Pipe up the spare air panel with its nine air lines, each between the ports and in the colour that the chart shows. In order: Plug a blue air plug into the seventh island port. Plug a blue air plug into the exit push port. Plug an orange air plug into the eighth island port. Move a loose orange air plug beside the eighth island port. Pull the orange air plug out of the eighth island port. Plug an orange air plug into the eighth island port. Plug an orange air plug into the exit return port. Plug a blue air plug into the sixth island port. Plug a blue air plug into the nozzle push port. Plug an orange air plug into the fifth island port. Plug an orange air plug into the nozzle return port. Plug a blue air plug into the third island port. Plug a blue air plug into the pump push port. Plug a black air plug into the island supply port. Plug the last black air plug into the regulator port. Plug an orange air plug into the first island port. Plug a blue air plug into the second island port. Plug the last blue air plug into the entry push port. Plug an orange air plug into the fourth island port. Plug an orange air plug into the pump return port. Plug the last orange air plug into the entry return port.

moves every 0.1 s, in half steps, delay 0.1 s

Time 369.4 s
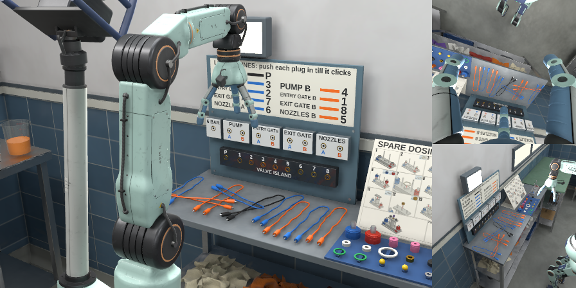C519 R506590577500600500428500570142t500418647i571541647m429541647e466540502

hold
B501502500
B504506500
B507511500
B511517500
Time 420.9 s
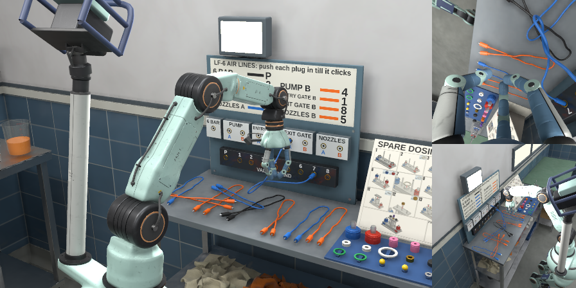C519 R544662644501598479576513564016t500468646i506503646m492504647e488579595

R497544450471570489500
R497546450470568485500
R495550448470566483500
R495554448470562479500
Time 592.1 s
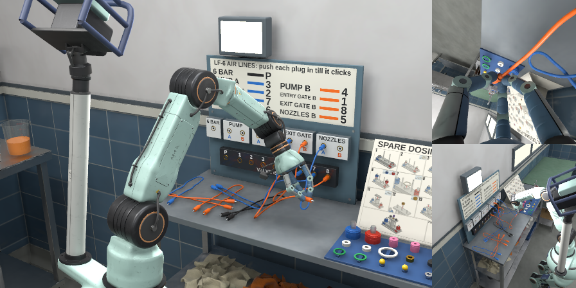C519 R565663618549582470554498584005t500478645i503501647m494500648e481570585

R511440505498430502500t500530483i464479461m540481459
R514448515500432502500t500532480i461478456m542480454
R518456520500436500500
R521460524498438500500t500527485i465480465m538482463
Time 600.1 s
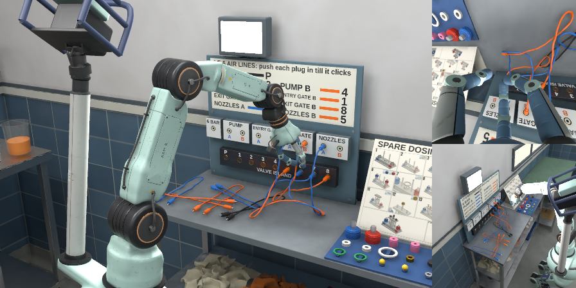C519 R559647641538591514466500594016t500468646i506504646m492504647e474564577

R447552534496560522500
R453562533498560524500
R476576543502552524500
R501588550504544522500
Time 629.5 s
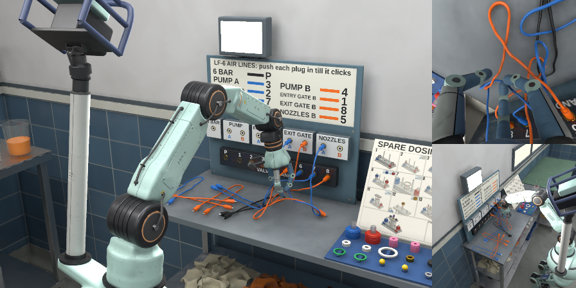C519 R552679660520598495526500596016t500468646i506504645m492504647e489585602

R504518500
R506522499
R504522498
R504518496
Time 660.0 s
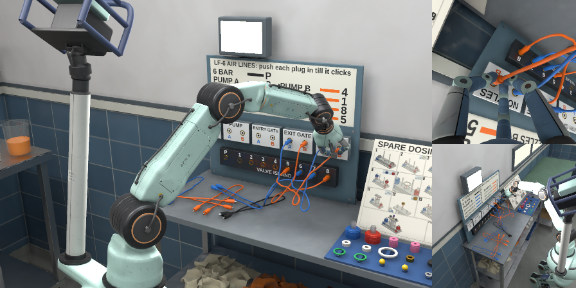C519 R595647666533574558413500549005t500479645i504502647m495502647e501583586

R507500511
R507500511
R507502511
R507502513
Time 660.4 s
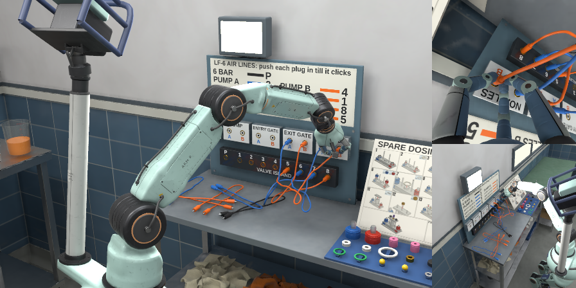C519 R596647667533574558413500550004t500479645i504502647m495503647e503586588

hold
hold
R507502511
R508502515
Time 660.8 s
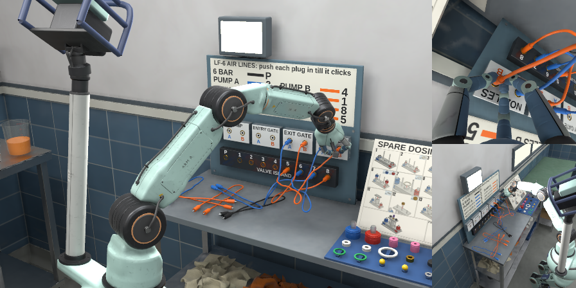C519 R596647668533574558413500550004t500479645i505502647m496503647e503586588

R510504517
R510504517
hold
hold
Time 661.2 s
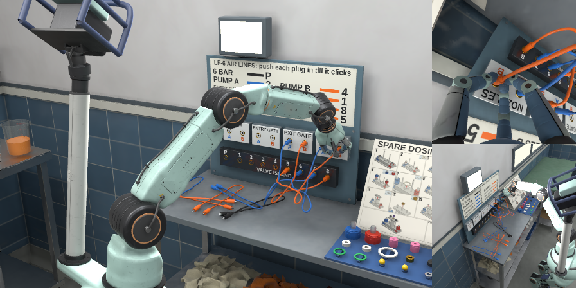C519 R597647669533574558413500550004t500480645i505502647m496503647e504587589

hold
R505502508
R502502504
R500502502
R498500500
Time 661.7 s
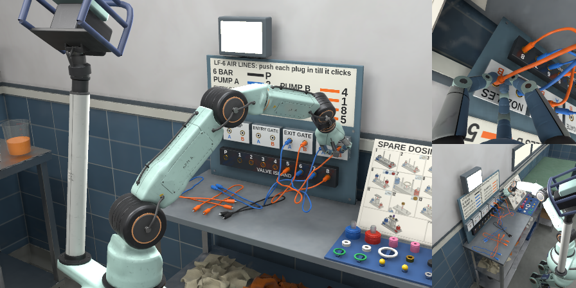C519 R597647669533574558413500550004t500479645i505502647m496503647e503587588

hold
hold
R498500498
R498502496
Rm540477455
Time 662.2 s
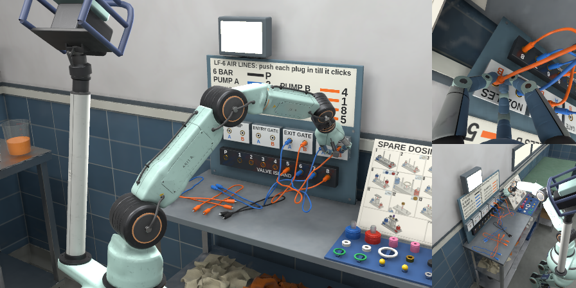C519 R597647668534574558413500550004t500479645i504502647m495503647e503586588

R498500496
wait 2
Rt500497498i488494490m511494491
Rt500482498i501501498m498502499
Rt500484497m498502499
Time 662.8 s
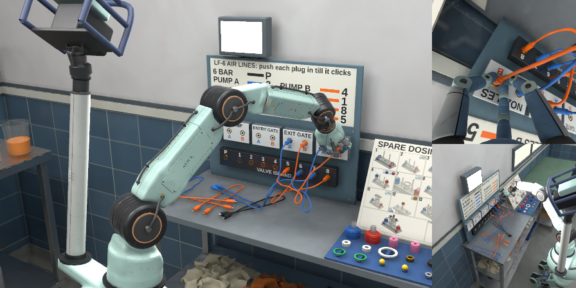C519 R596647668533574559413500549007t500476645i505501647m494502647e503586588

Rt500482498
Rt500498502
Rt500505504
Rt500509503i498499499
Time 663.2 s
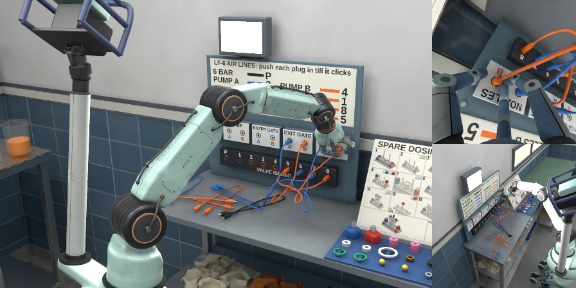C519 R596647668533574558413500549022t500459643i506504646m492504647e503586588

R500500500t500506502
Ri499499500
hold
hold
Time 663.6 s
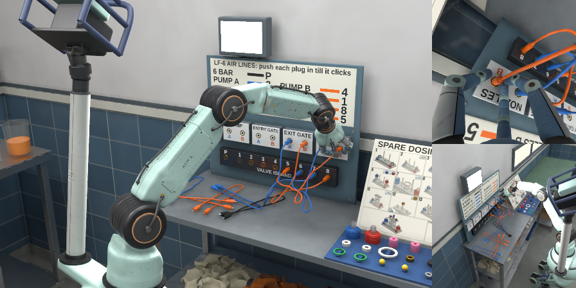C519 R596647668533574558413500549016t500468647i506504646m492504647e503586588

hold
R495490490
R490474477
R476450460i498499499
R458436446498498500500
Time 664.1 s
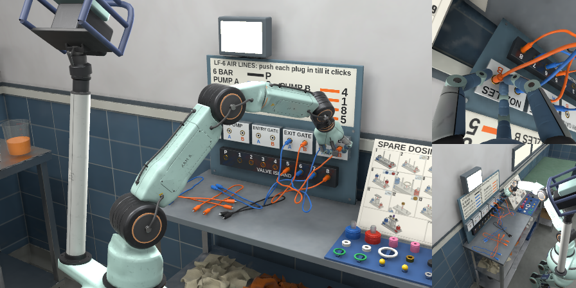C519 R595643665533574559413500549016t500468647i507503646m492504647e499581585

R428442445494494503500i499500499
R403460456491490507500
R387474475485486508500
R379484494483482508500
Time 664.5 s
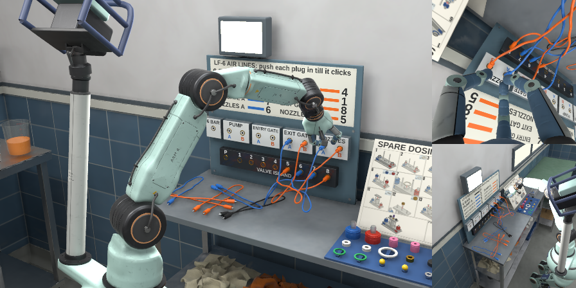C519 R578633654529577557411500545016t500468647i506503646m492504647e484568576

R377494515485480508500
R376498531487478507500
R382510546490476505500
R387522556494474503500
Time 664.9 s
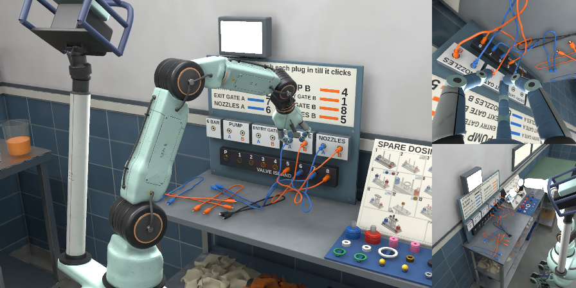C519 R551631658518584552405501532016t500468647i506503646m492504647e472563574

R391532559496474502500
R394540561496476502500
R396546561496476502500
R401550558498474502500
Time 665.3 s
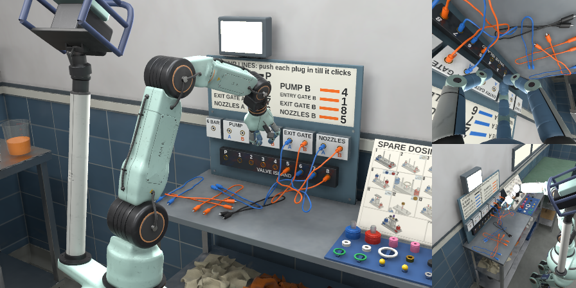C519 R528639671508585551401501514016t500468647i506503646m492504647e469563576

R404556560500474502500
R410560560500474502500
R420570564500472502500
R431578571500472502500
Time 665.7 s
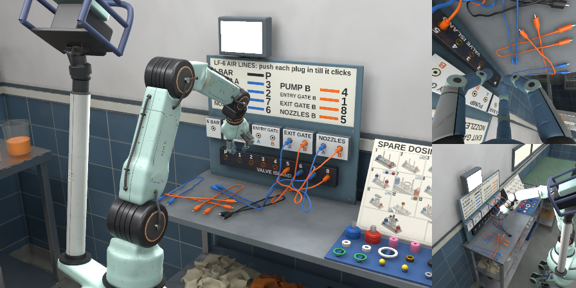C519 R509650682498586551400500497016t500468647i506503646m492504647e469565582

R441584576500472504500
R452584577500472504500
R455592575500474504500
R463596570500476504500
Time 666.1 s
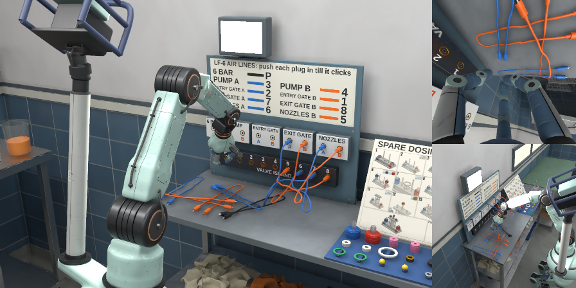C519 R494670700485586548404498473016t500468647i506503646m492504647e474577602

R470594557503480506500
R478584538505486506500
R488560519
R499534508
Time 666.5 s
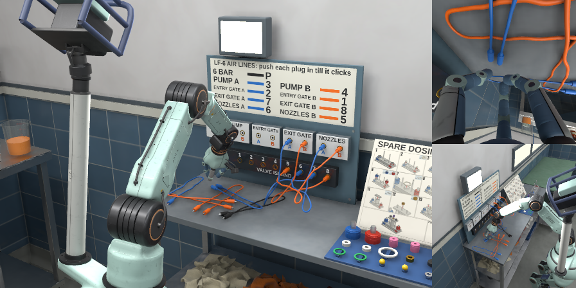C519 R488689711475585546408495461016t500468647i506503646m492504647e477590615

R502516502
R502506500500500500500
hold
hold
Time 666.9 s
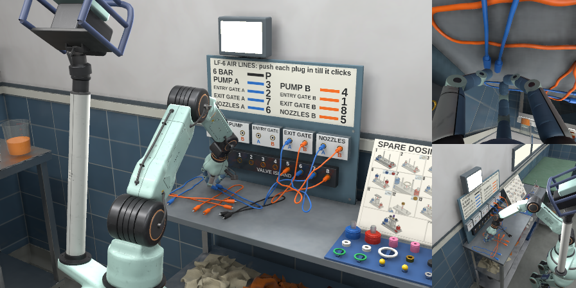C519 R488692712475585547408495461016t500468647i506503646m492504647e478591616

R502510498
R503522494502498502500
R503520494
R504512498
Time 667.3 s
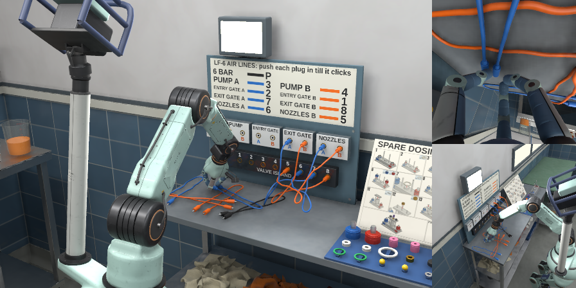C519 R488695711474584547409494460016t500468647i506503646m492504647e478592616

R504506504
R509504507t500499500
R511500509
R511500507
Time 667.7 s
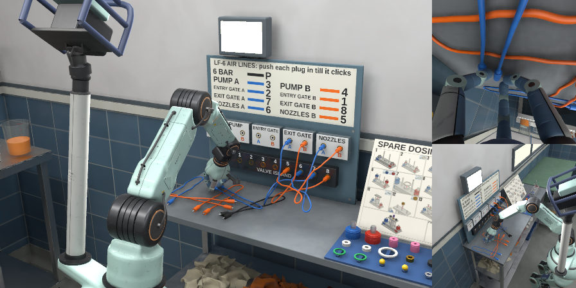C519 R489696712474584547409494460016t500468647i506503646m492504647e479593617

hold
R502502502
R498504498
R493506495
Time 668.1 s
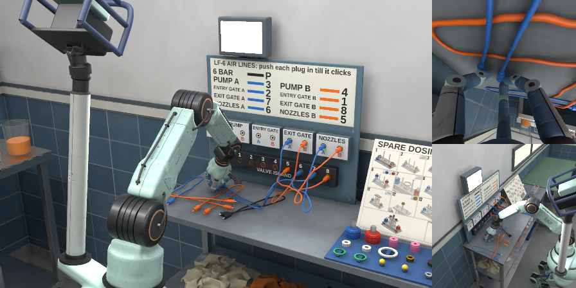C519 R490696712474584547409494460016t500468647i506503646m492504647e480594617

R493504495
R496504498
R498510500
R500514500
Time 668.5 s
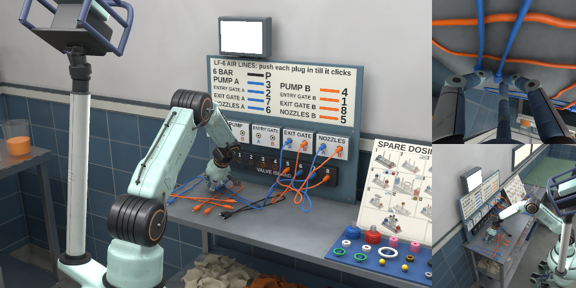C519 R489697712474584547409495460016t500468647i506503646m492504647e480594617

R500514498
R498512498t500500501
Ri499500500
Ri498499500
R498512498t500504501i497499501m505498500
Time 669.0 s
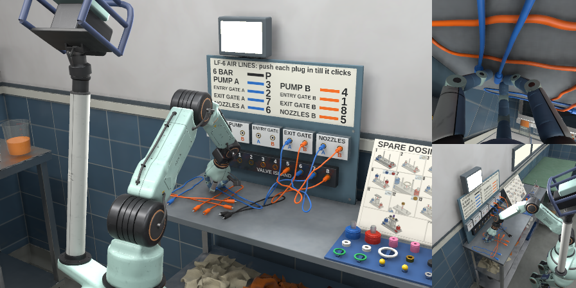C519 R490698712475584548409496460015t500469646i506503646m492504647e480594617

R498514498496500502500
Rt500505500
Rt500506500
hold
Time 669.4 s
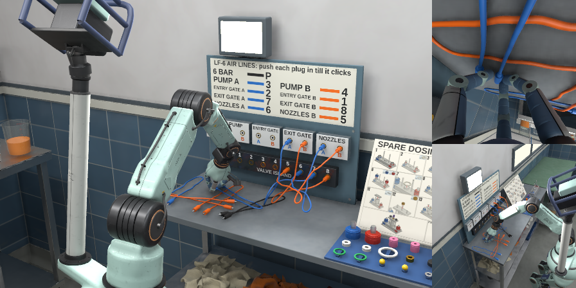C519 R490697712475584548408496460012t500471647i505503647m492504649e480594617

Rt500506500
Rt500506500
Rt500506500
Rt500508497i491495495m513494493
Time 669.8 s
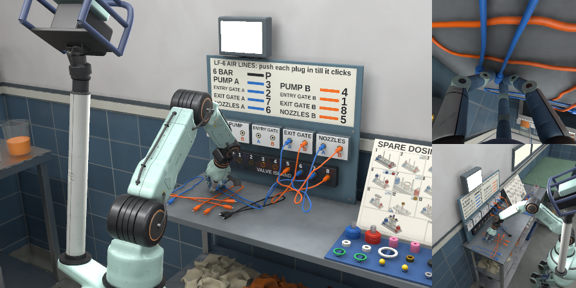C519 R490697712476584548408496460010t500475647i505503647m492504649e480594617

Rt500521490i476486480m528484478
Rt500531481i464479463m539478460
Rt500533479i462478457m541477454
Rt500532480
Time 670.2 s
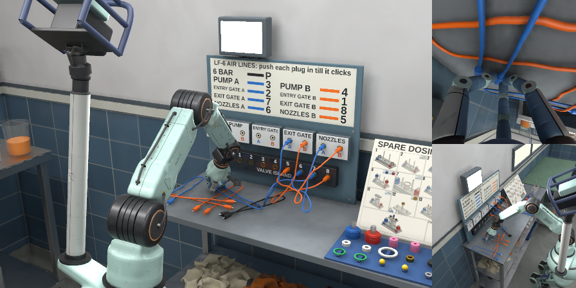C519 R490698712475584548408496460005t500479645i503502646m494502648e480594617

Rt500531481
hold
hold
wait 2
R498490500500500500500
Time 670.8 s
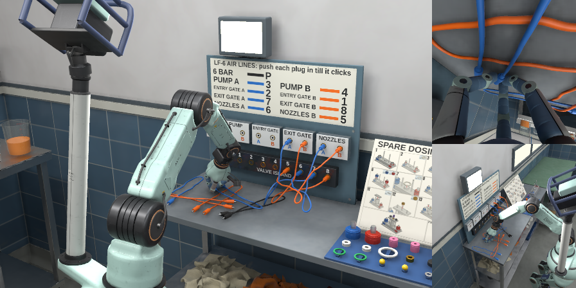C519 R490698712475584548409495460004t500479645i503502646m494502648e480594618

R500468500
R504440498496508496500t500528484i465479462m539479459
R507426487491520493500t500523488i469482471m535482468
R511428473491530493500t500521489i471483473m533482470
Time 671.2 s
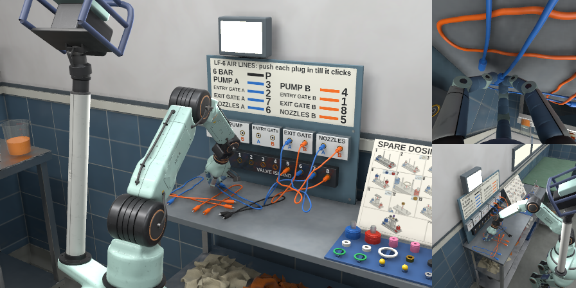C519 R490689711479586547407496464004t500479645i503502646m494502648e477588613

R520432460491538495500t500523488i469482471m535482468
R533440450493544495500t500526486i466480466m537480463
R543450447494548497500t500529483i464479460m540478457
R553464452496550498500t500530481i463478457m541478454
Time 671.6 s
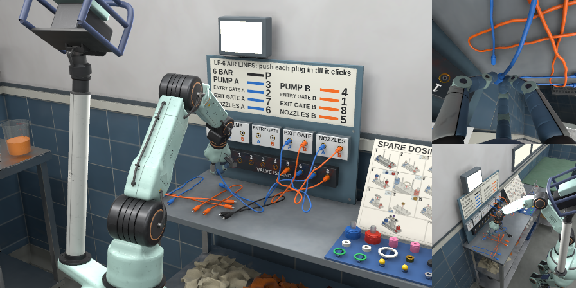C519 R495677703494588546401499489005t500479645i503502646m494502648e473578604

R564476457498554500500
R573486468502552500500i463478458
R580492480506550497500t500530482m541478455
R579502504510546495500t500528484i465479462m539479459
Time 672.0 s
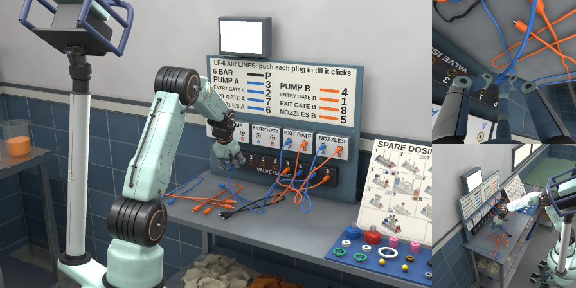C519 R511671693514589544405499531004t500480644i503503646m494502648e473573597

R573512529510538495500t500528483i464478460m540478457
R563520550508528495500t500530482i463478458m541478455
R552522557506516495500
R535518547
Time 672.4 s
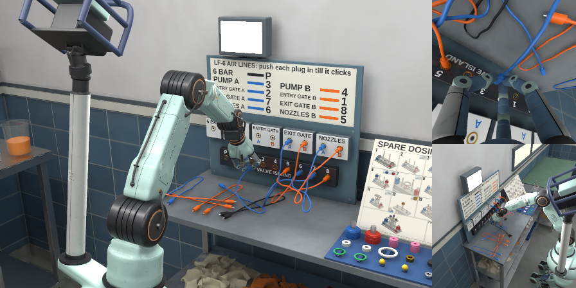C519 R525673698527586545415499552004t500480644i503503646m494502648e476578602

R519508528502502498500
R507502513t500528484i465479462m539479459
Rt500522489i470481471m535481468
R500500500t500521490i471482473m533482471
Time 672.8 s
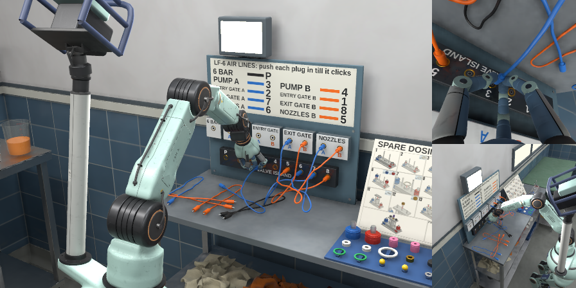C519 R531675706529585545417500555004t500480644i503503646m494502648e479584608

hold
Rt500522489
R500500500
R504500504498500500500
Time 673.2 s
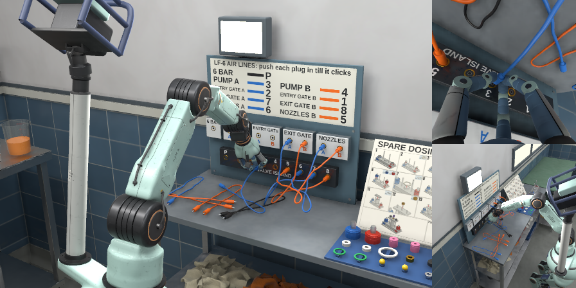C519 R531675706529584545417500555005t500479645i503502646m494502648e479584608

R511500507496502502500
R511500509
R509500511
R507500511
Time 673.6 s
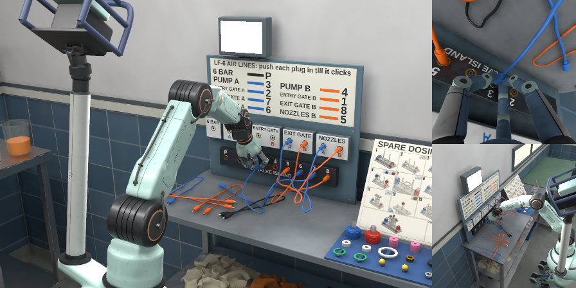C519 R533675707529585543417500556005t500479645i503502646m494502648e480586610

R507502509
R507502509t500524487i469482470m535482468
R507502511t500527485i466480465m537480463
Rt500530482i463479460m540479457
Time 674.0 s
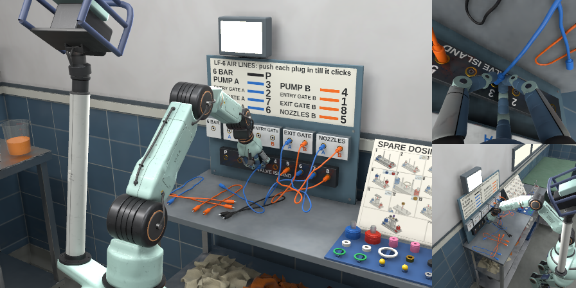C519 R533675708529586543417500556005t500479645i504502646m494502648e481587611

Rt500531481i462478457m541478455
hold
hold
R507502509
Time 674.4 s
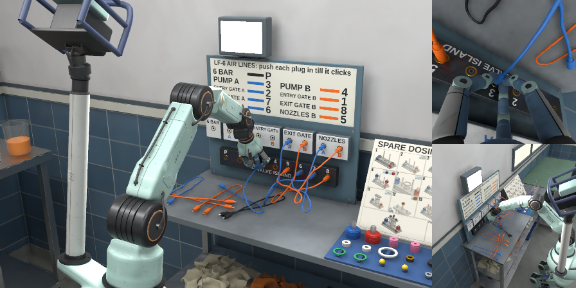C519 R534675709529586543417500556004t500480645i503502646m494502647e481588611

R507502511
R509502513t500530482
R510504515
hold
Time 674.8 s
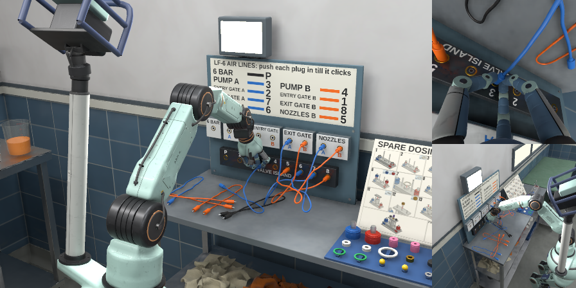C519 R534675709529586543417500556004t500480645i504502646m495502647e481588611

Rt500530481
hold
hold
R502502504
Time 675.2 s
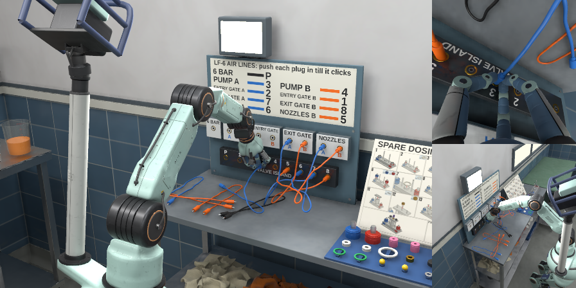C519 R534675710529585543417500556004t500480644i504502646m495502647e481589612

R500500500
R500500498
R497500494
Rt500525486i466480466m536480464
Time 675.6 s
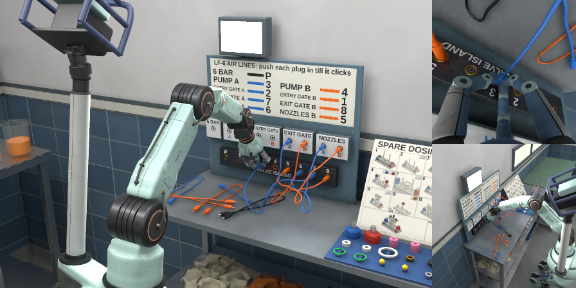C519 R534675710529585544417500556004t500480644i503502646m494502648e481588611

Rt500523488i469482470m534482468
Rt500526486i466480466m537480463
Rt500529483i464479460m540479457
Rt500514493i475485477m529485475
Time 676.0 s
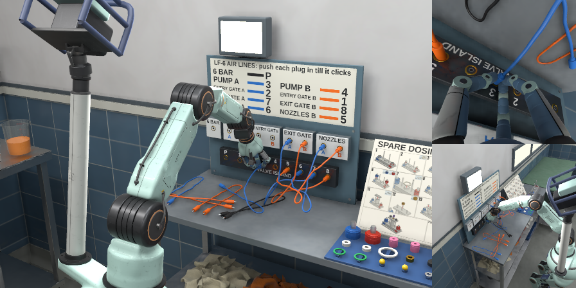C519 R534675710529585544417500556004t500479645i503502646m494502648e481588611

Rt500484500i502501499m499502499
Rt500482499
Rt500483498
Rt500494500
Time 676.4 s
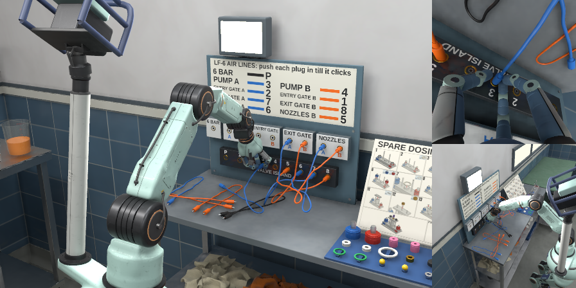C519 R534675709529585543417500556017t500466644i506503646m492503647e481588611

Rt500503502
Rt500507503
hold
hold
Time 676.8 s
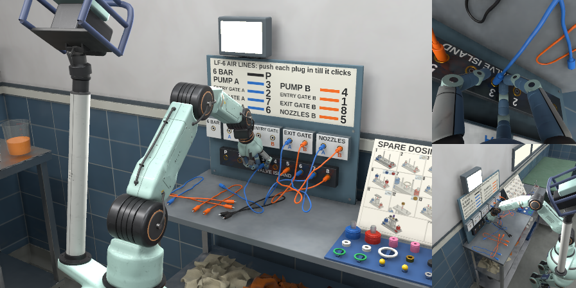C519 R534675709529585543417500556017t500466646i506503646m492504647e481588611

hold
hold
R495488492
R488472481
R468452467
